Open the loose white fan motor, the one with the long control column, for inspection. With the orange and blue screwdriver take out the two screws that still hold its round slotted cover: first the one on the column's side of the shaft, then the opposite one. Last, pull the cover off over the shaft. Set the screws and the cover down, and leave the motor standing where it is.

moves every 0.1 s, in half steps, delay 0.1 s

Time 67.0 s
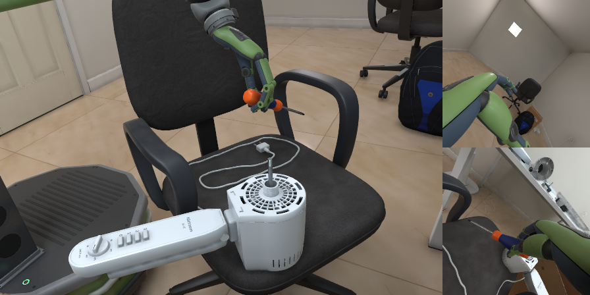C531 R507576425489598482579498439012t529556644i521590646m506576646e485446393 L428492570596527490487512402118t515527641i523390644m506390644e346395570

R488626534537536456500e464664469
R489630532534534459500e455670478
R490636529531530464500e453664492
R491638522523524471500e453654506
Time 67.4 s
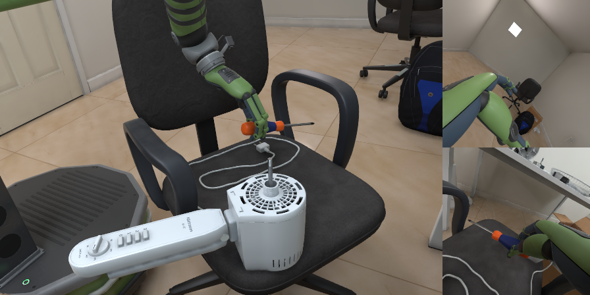C531 R507599432513599504563495422012t529556644i521590646m506576646e480471387 L428491570596527490487512402118t515527641i523390644m506390644e346395570

R493634514516516481500e462632519
R494624508e470612530
R496608503e480588532
R497592501e484570532
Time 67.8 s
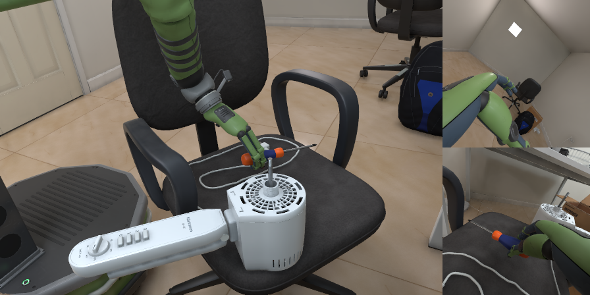C531 R506620435523597511555496417012t529556644i521590646m506576646e473494389 L428491570596527490487512402118t515527641i523390644m506390644e346395570

R496570498e487554527
R496550498e489540522
R498530499e494524513
hold
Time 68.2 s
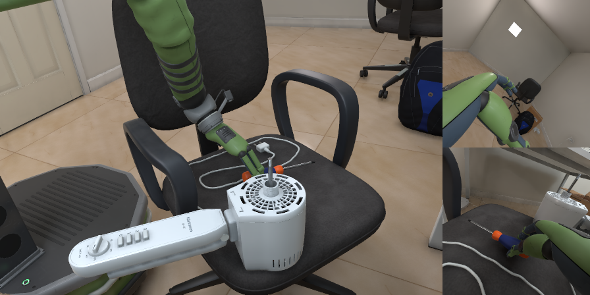C531 R506632435523597511555496417012t529556644i521590646m506576646e471504394 L428491570596527490487512402118t515527641i523390644m506390644e346395570

hold
hold
Rt495496500i500504500m500509500
Rt491467503i500507500m500518501
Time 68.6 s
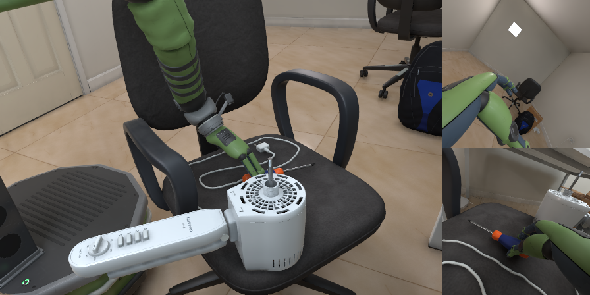C531 R506633435523597511555496417012t529556644i521590646m506576646e471505395 L428491570596527490487512402118t515527641i523390644m506390644e346395569

Rt492468503i500509500m499520501
Rt495472502i500505500m499522501
Rt498490500i500498500m499521499
Rt499500500i500495500m500515498
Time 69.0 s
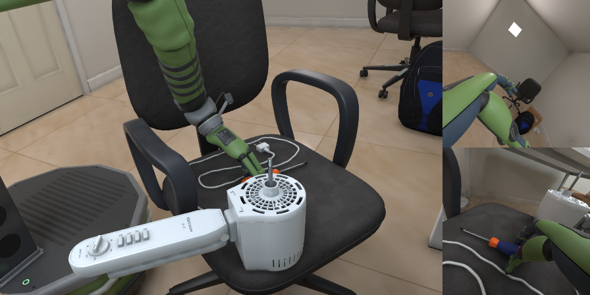C531 R506633435524597511555496417061t520524647i521599646m505601647e471505395 L428491570596527490487512402118t515527641i523390644m506390644e346395569

Rt500503499m501498498
Rt500503500i501499499m501488499
Ri502500499m501487499
Ri502501498m500492499
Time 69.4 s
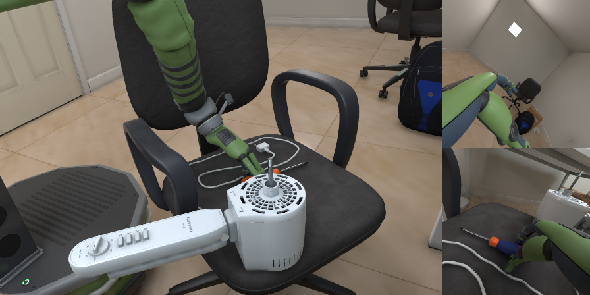C531 R506633435523597511555496417056t520527647i521594645m506601645e471505395 L428491570596527490487512402118t515527641i523390644m506390644e346395569

Ri501501499
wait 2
R494496495499498502500
R489494490498496504500
R486492487499494506500
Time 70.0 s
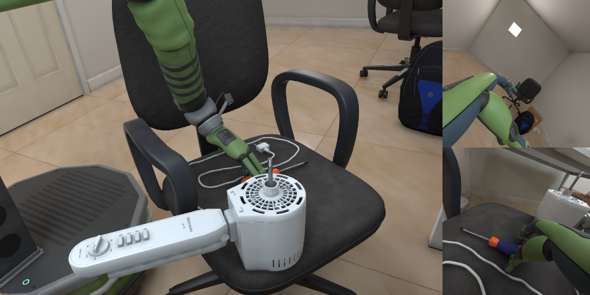C531 R506633435523597511555496417053t520527647i523595644m506595644e471505395 L428491570596527490487512402118t515527641i523390644m506390644e346395569

R486492487499494506500
hold
hold
hold
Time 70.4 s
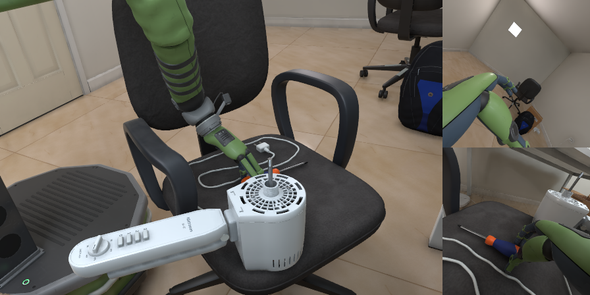C531 R504632433520597511558497418053t520527647i523595644m506595644e471503393 L428491570596527490487512402118t515527641i523390644m506390644e346395569

hold
Rt501509499i500491500m500492500
Rt505538495i501480500m500483500
Rt505539494i501481500m500483500
Rt504532493i500482499m500484500
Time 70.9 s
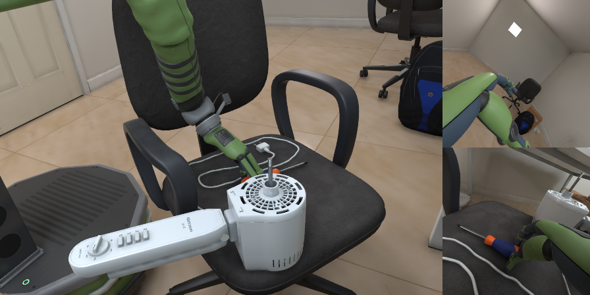C531 R504632433520597511558497419033t522539646i523586644m506587644e471502393 L428491570596527490487512402118t515527641i523390644m506390644e346395569

Rt504540486i499479498m500482498
Rt504541485
Rt503541485
hold
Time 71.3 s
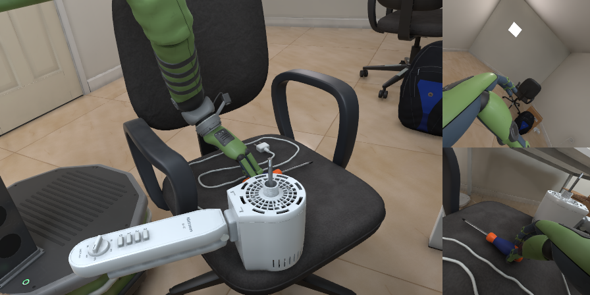C531 R504632433520597511558497419025t526546646i524587645m506585646e471502393 L428491570596527490487512402118t515527641i523390644m506390644e346395569

Rt500538486
Ri499478497
hold
hold
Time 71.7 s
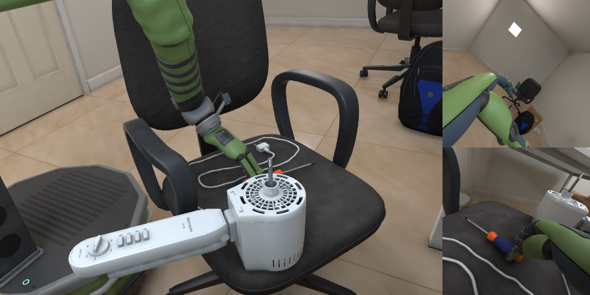C531 R504632433520597511558497419024t527547645i524587645m506585646e471502393 L428491570596527490487512402118t515527641i523390644m506390644e346395569

hold
R498470499
R498438499e509454478
R501400498499498502500e517424466
R502374496497496505500e522400464
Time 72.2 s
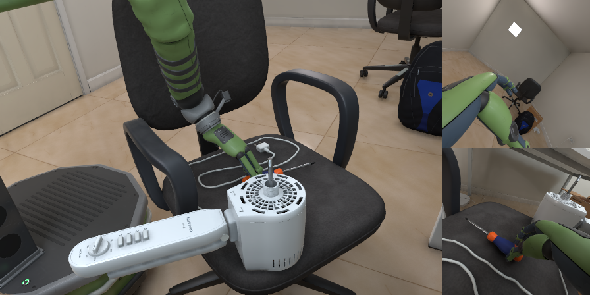C531 R504629433520597511558497419024t527547645i524587645m506585646e472500392 L428491570596527490487512402118t515527641i523390644m506390644e346395569

R506358492491492513500e534376472
R508352488485486522500e541358484
R512350484475480532500e552342508
R515352478469476541500e553332524
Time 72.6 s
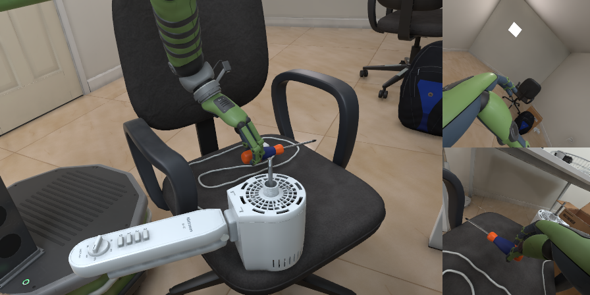C531 R505609432514599508561498421024t527547645i524587645m506585646e476482387 L428491570596527490487512402118t515527641i523390644m506390644e346395570

R518352477466472546500e551326541 Le500498500
R517352475465472550500e542330551
R519352476465470550500e530338557
R517354475462470550500e520350559
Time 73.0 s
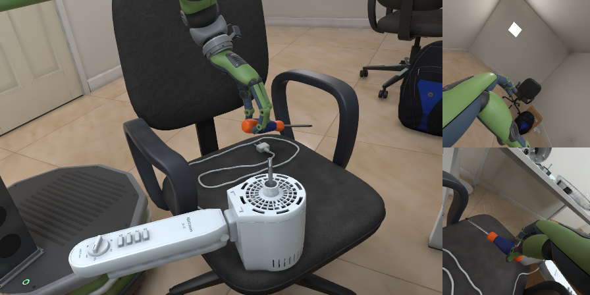C531 R506586427491599491572500430024t527547645i524587645m506585646e484456391 L428491570596527490487512402118t515527641i523390644m506390644e346395570

R514362467460470550500e511366559
R510368461460472550500e504382555
R505378444457472546500e499400548
R499388428457472543500e494418539
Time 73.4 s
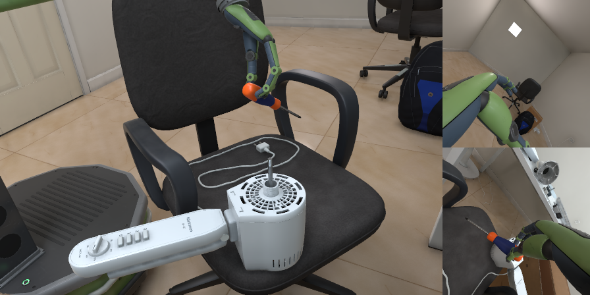C531 R507564421469589467581507442024t527547645i524587645m506585646e487433400 L428492570596527490487512402118t515527641i523390644m506390644e346395569

R493400414453470542500e492434530
R488410401452470539500e491448522
R485416395450470538500e491458518
R482418391449470535500e491466513
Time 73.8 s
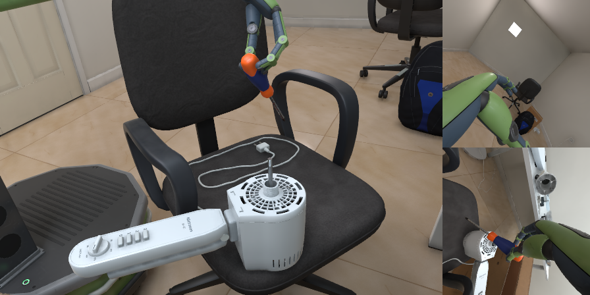C531 R506546407458569441587514453024t527547645i524587645m506585646e485421405 L428491570596527490487512402118t515527641i523390644m506390644e346395570

R479426392449470535500e493476510
R478438394450468534500e496488503
R479478405456462530500e506518496
R479520421464456523500e517550488
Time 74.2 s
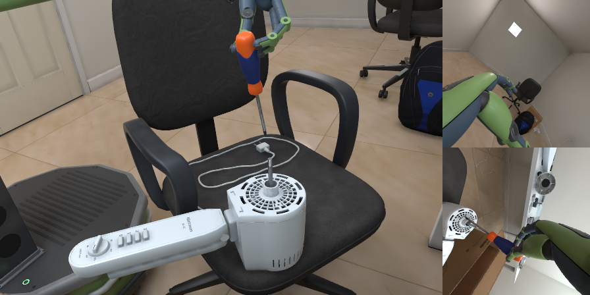C531 R504534391458545421591519462024t527547645i524587645m506585646e484416407 L428491570596527490487512402118t515527641i523390644m506390644e346395570

R481560448478456514500e523578485
R483580472488460507500e526590484
R488580488495468502500e522586486
R489570495500474500500e516572490
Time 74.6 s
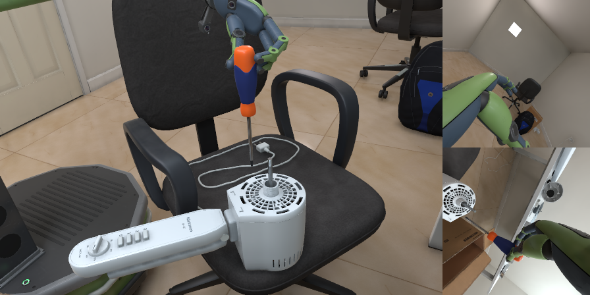C531 R502538378475524406595524481024t527547645i524587645m506585646e487425405 L428491570596527490487512402118t515527641i523390644m506390644e346395570

R493546496e510546494
Re503526495
hold
R498500499
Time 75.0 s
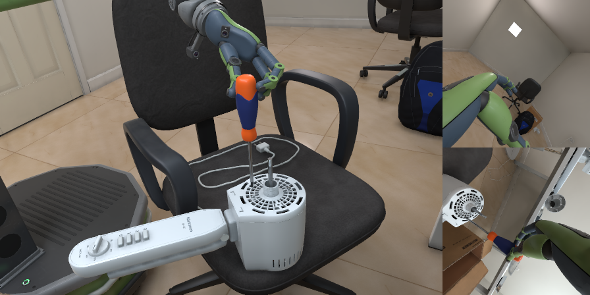C531 R502547377486524404597525492024t527547645i524587645m506585646e489434404 L428491570596527490487512402118t515527641i523390644m506390644e346395570

hold
hold
R499510502497500501500
R498520504496498500500
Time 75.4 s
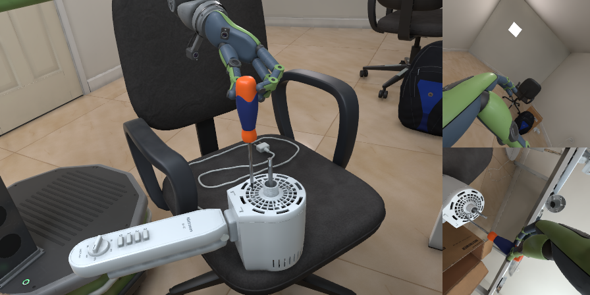C531 R502547377486524404597525492024t527547645i524587645m506585646e489435403 L428491570596527490487512402118t515527641i523390644m506390644e346395570

R497522505
hold
hold
R497498501500500500500
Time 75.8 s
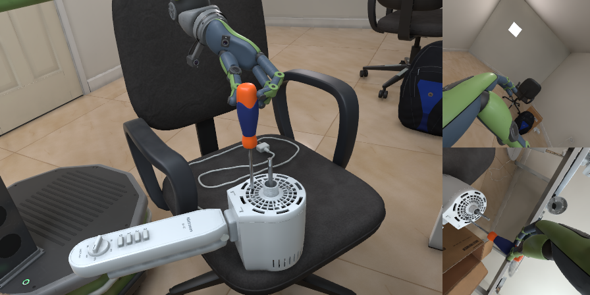C531 R502550377487522403597525493024t527547645i524587645m506585646e490439404 L428491570596527490487512402118t515527641i523390644m506390644e346395569

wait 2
R498500499
R498502499
R498504499
R498504499
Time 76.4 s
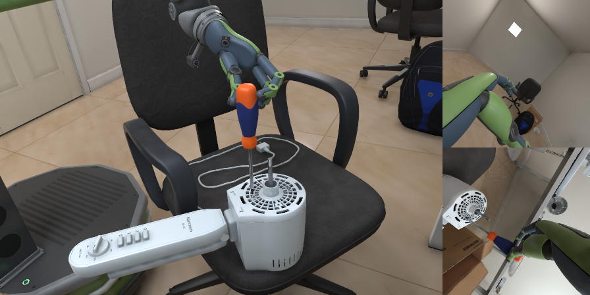C531 R502550378487522403597525492024t527547645i524587645m506585646e490439404 L428491570596527490487512402118t515527641i523390644m506390644e346395570

R498504499
R498504499
R498504499
R498498499
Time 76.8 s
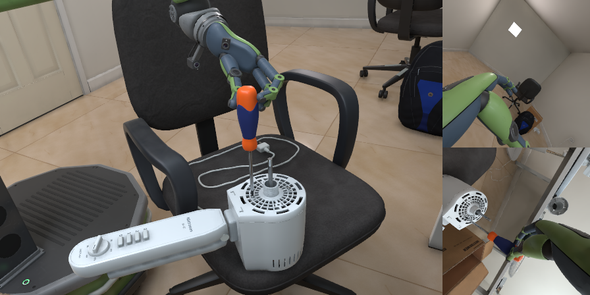C531 R502551377487522403597525492024t527547645i524587645m506585646e491440404 L428491570596527490487512402118t515527641i523390644m506390644e346395570

hold
hold
hold
hold
hold
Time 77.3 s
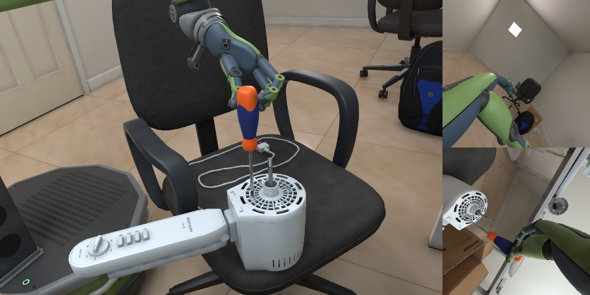C531 R502551377487522403597525492024t527547645i524587645m506585646e491440405 L428491570596527490487512402118t515527641i523390644m506390644e346395570

R497500501
R496502503
R495504502500498500500
R495506502500496500500
R493508501500492500500
R491508500502488501500
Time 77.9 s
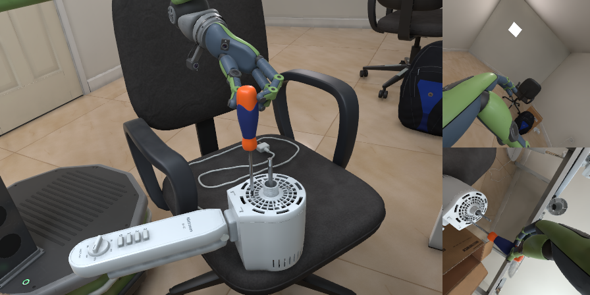C531 R502552378488521403597524494024t526547645i523587645m505585646e491441405 L427491570596527490487512402118t515527641i523390644m506390644e346395570

R490508497502480501500
R488508497501474503500
R487506494501470503500
R486506493501468503500e496504489
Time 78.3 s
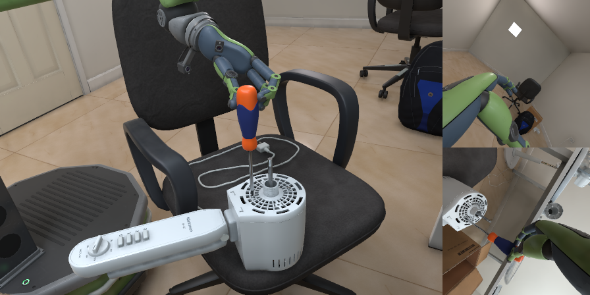C531 R502552378497521402597524502024t525547645i523587645m505585646e491441405 L427492570596527490487512402118t515527641i523390644m506390644e346395569

R487506491501466503500e495504487
R485506490501464503500e493510483
R487506489501464503500
R487506489501464503500
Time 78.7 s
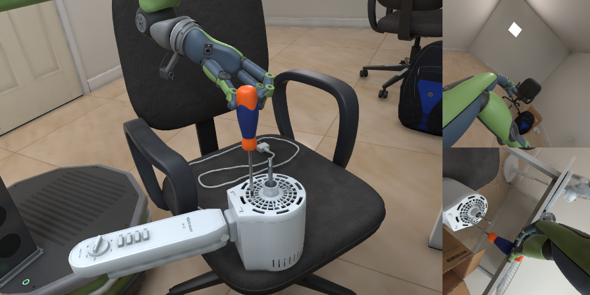C531 R501552376516521404595524521024t525547645i523587645m505585646e490442403 L428491570596527490487512402118t515527641i523390644m506390644e346395569

R487506489503464504500
R487506489501464503500
R487506489501464503500
R490506488501466503500
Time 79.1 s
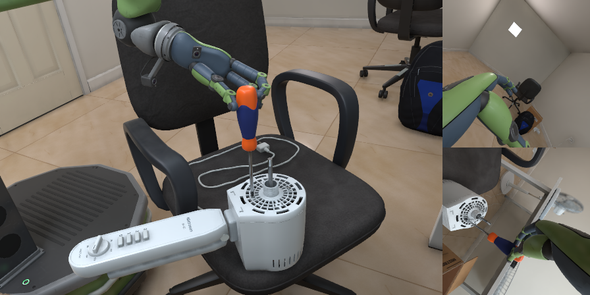C531 R501552375535521409589523539024t525547645i523587645m505585646e489443401 L428492570596527490487512402118t515527641i523390644m506390644e346395569

R490506488500466504500e494508486
R492506489500464504500e491508482
R493506488500464504500e492510485
R494496486500464500500
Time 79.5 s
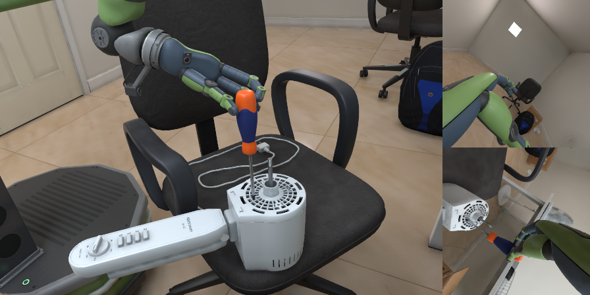C531 R501553374551522417580525555024t526547645i524587645m505585646e489445399 L428492570596527490487512402118t515527641i523390644m506390644e346395569

R493496488500466500500
R495498488500466500500
R495498487500466500500
R497498488500464500500
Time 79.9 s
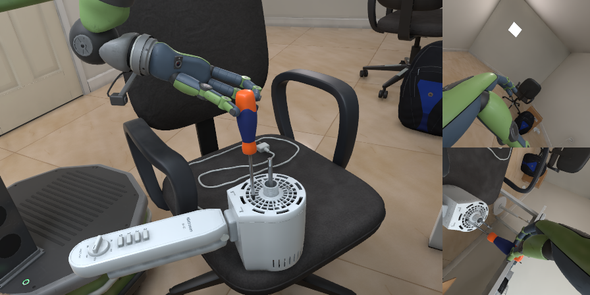C531 R501553373566522428567525569024t527547645i524587645m505585646e488446398 L428491570596527490487512402118t515527641i523390644m506390644e346395569

R497498488500464500500
R497498488500464500500e495510488
R499498488500466500500e484504474
R500498487500466500500e476498464
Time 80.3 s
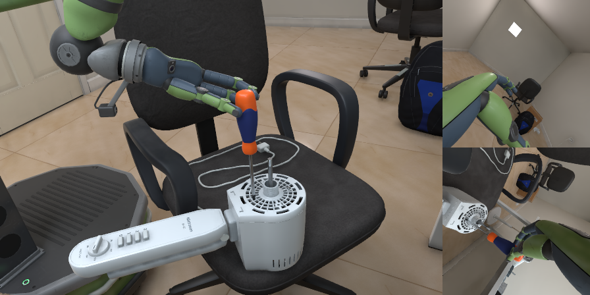C531 R502553371579522442552525581024t527547645i524587645m505585646e487448396 L428491570596527490487512402118t515527641i523390644m506390644e346395569

R500498487500466500500e468494456
R500498487500466500500e466490455
R500498487500466500500e475492465
R502498487500464500500e481502475
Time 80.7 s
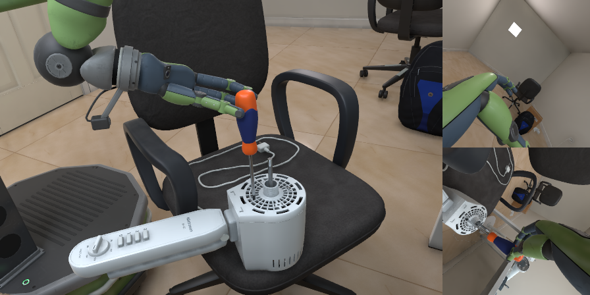C531 R503553370588522458537525590024t526547645i524587645m505585646e483447390 L428491570596527490487512402118t515527641i523390644m506390644e346395570

R502498487500464500500e481500475
R502498487502464501500e479498474
R503498488502466501500e479500474
R504498491500466500500
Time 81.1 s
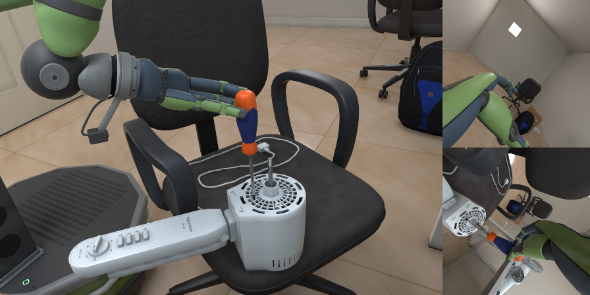C531 R504553370595522476518525595024t526547645i524587645m505585646e480447386 L428491570596527490487512402118t515527641i523390644m506390644e346395570

R504498491500466500500
R504498491500468500500
R502498492500476500500
R500498496
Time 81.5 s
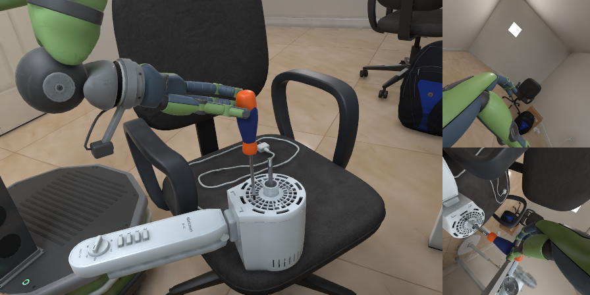C531 R505553369597522494501525597024t526547645i524587645m506585646e478448384 L428491570596527490487512402118t515527641i523390644m506390644e346395570

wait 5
R499498502
hold
hold
R499492502
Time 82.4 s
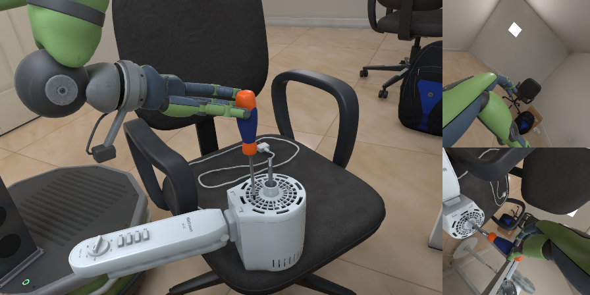C531 R505553369597522497497525597024t526547645i524587645m506585646e478449383 L428491570596527490487512402118t515527641i523390644m506390644e346395570

R500484500
R500480500
R497478501501504498500
R494484513501534498500
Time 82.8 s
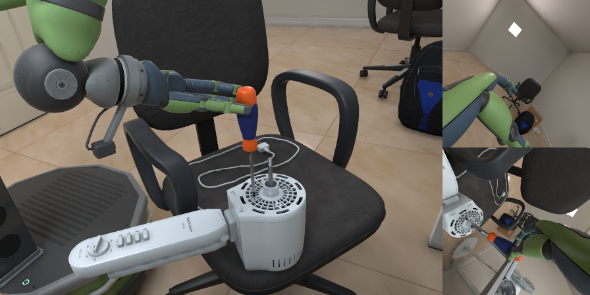C531 R506551369597522497497525597024t527547645i524587645m506585646e478447384 L428491570596527490487512402118t515527641i523390644m506390644e346395570

R491490522501568498500
R489494532501594498500
R488496534502606501500
R490498535502606501500
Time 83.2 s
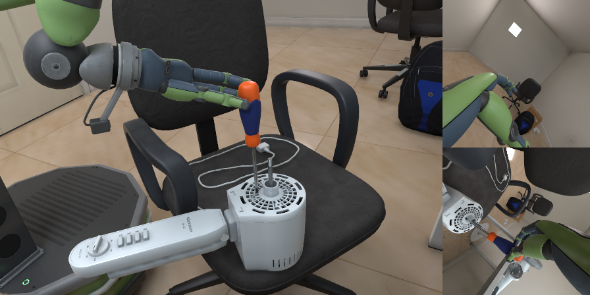C531 R505550370593521471524525594024t527547645i524587645m506585646e478443385 L427491570596527490487512402118t515527641i523390644m506390644e346395570

R492498534501604503500
R496500531501600503500
R499498529499598502500e524498534
R501498525500582500500e517502524
